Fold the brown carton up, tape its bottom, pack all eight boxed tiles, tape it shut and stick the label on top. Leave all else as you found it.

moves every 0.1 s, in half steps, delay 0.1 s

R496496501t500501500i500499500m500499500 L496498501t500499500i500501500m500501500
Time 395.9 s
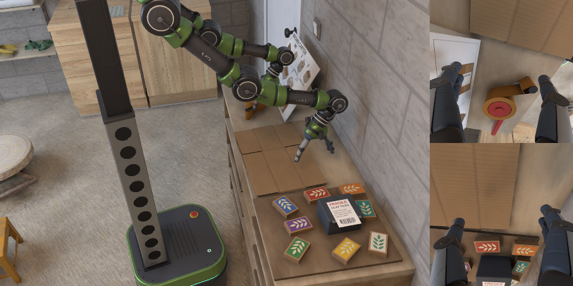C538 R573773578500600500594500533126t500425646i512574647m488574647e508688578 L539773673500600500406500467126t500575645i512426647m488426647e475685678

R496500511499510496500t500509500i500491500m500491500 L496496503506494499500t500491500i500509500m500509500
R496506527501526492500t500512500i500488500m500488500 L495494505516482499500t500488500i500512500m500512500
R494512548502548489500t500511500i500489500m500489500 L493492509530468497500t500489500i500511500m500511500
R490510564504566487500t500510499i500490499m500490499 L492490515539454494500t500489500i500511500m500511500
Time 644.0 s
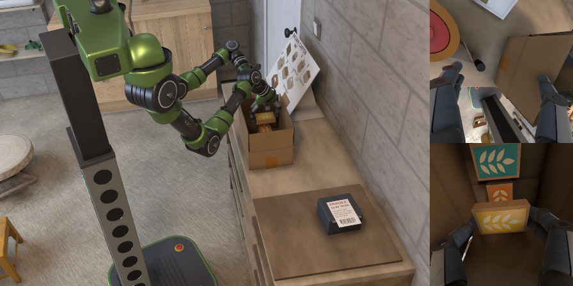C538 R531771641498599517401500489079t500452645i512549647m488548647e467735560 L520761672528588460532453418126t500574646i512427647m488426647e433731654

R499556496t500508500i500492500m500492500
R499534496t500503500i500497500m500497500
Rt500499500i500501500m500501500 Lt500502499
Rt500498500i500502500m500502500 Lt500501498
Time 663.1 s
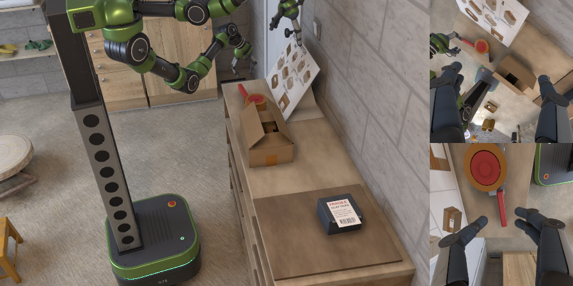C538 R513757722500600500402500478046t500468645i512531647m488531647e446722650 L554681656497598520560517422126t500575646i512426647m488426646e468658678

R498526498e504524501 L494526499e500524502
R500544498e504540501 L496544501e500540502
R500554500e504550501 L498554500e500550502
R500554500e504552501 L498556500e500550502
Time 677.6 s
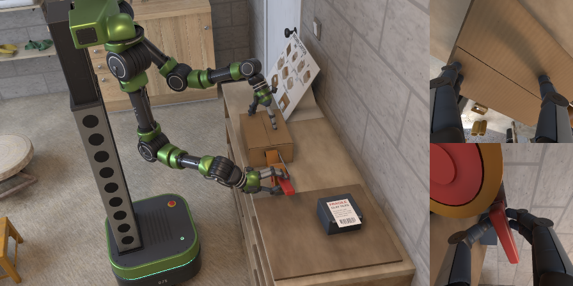C538 R539771541600504508504401510017t500482645i512514645m488518647e415762590 L528768636501600500560500420126t500575646i512426646m488426646e439734679

R498404511458496493500 Lm500504501
R495394521446496491500
R495392531440498490500
R495394541438498490500
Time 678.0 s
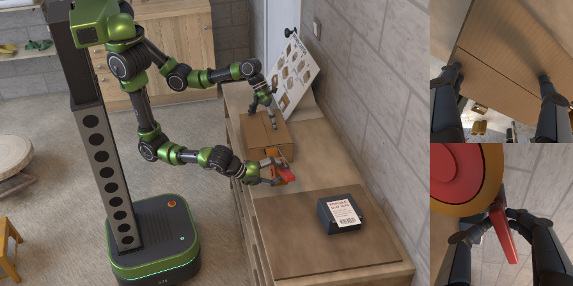C538 R539758542599503510500405531016t500482645i512514645m488518646e415762591 L528768636500600500560500420126t500576645i512426647m488426646e439734679

R494398552438498490500
R492404560438496492500 Lt500499500
R491410568438496492500 Lm500503502
R490416575438496490500
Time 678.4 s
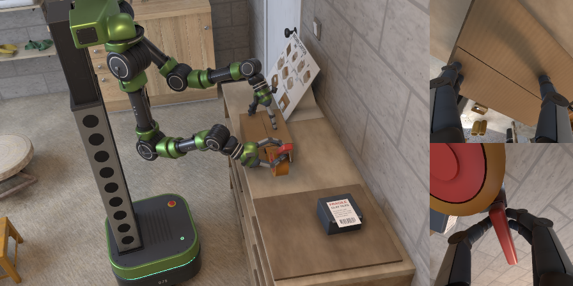C538 R538741550599502510495423564016t500482645i512514645m488517646e413762594 L528768636500600500560500420126t500575645i512426647m488426646e439734679

R489422583438496490500 Li500504502
R486432589438496490500
R487438595438496492500
R487450595440496492500
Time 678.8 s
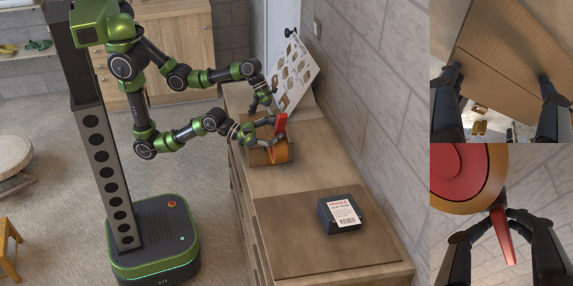C538 R536728563599502512490452587016t500482645i512514645m488517646e408762596 L528768636500600500560500420126t500575645i512426647m488426647e439734679

R489458591444496493500
R489470581452498494500 Li500504501
R490480573463498496500
R491486566471498497500
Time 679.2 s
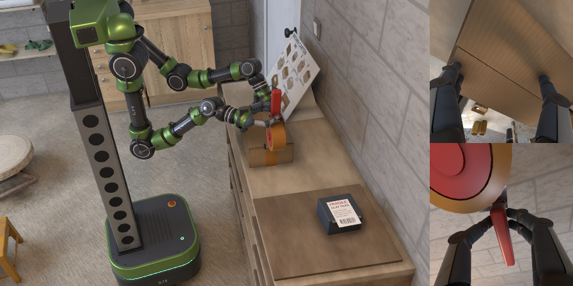C538 R535721578599502513488484598016t500482645i512515646m488517646e404762597 L528768636500600500560500420126t500575645i512426647m488426647e439734679

R492488562475498496500
R492492560477498498500 Lt500499501
R493494554481498497500
R494496537488498498500 Lm500503501
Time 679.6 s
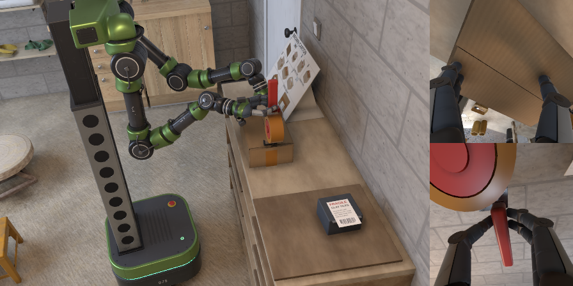C538 R533719589599503513487500599016t500482645i512515646m488516646e402762596 L528768636500600500560500420126t500575645i512426646m488426647e439734679

hold
hold
hold
hold
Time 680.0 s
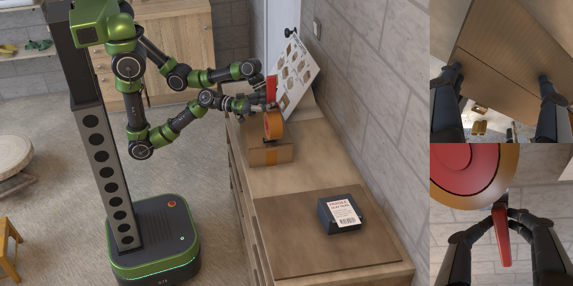C538 R533719594599503514486505599016t500483645i512516646m488516646e401762595 L528768636500600500560500420126t500575646i512426646m488426647e439734679

R498498502498500500500
R498498498
R500498478506502501500
R502500451516504501500
R505508418531506503500
R509516395545504505500 Lm500503501
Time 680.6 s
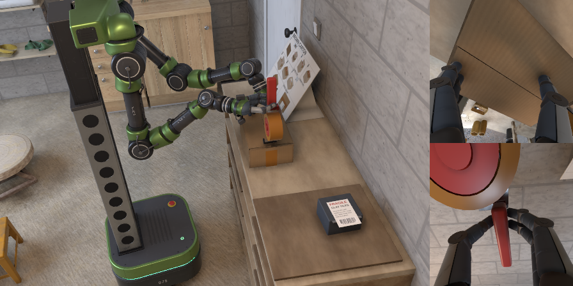C538 R533719590599503513487501599016t500483645i512516646m488516646e402762596 L528768636500600500560500420126t500575646i512426646m488426647e439734679

R511528381556504507500
R510540379562504506500
R509552385566504507500
R509564393570504507500
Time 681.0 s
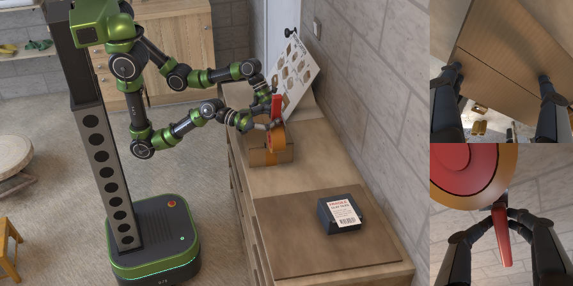C538 R535724571599503511490472595016t500483645i512515646m488516646e406762597 L528768636500600500560500420126t500575646i512426646m488426646e439734679

R508576401572502508500
R507586410572502508500 Li500504502
R507594420572504508500
R507600432572504508500
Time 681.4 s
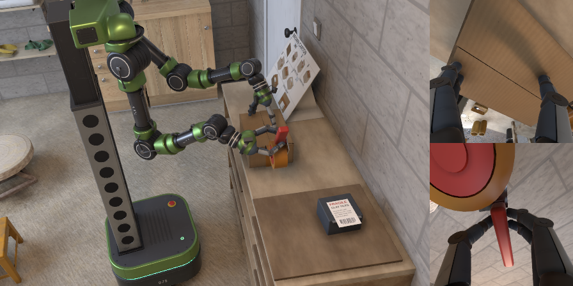C538 R537737554599502511493435576016t500482645i512515646m488516646e411762595 L528768636500600500560500420126t500575646i512426646m488426646e439734679

R505604444573504510500 Li500504502m500504501
R503604457571504511500
R501602469564504510500 Lt500498500
R499598480554502509500
